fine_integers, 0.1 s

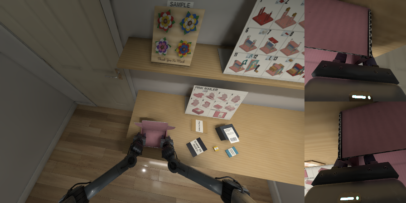R 344 -116 27, 57 -6 -82, 10 100 0, 44. L 366 91 27, 57 -6 -82, 11 99 0, 44. Base. Head 0 63. Camera 223 0 944, 45 0 -89, 0 -100 0
34394,-11556,2669,1268,25326,-374,4445,36636,9134,2706,1333,25295,-444,4441,0,0,0,11,11007

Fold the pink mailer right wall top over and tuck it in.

34386,-11561,3230,1333,25300,-493,4445,36602,9177,3308,1314,25180,-402,4441,-29,-2,-2,7,11008
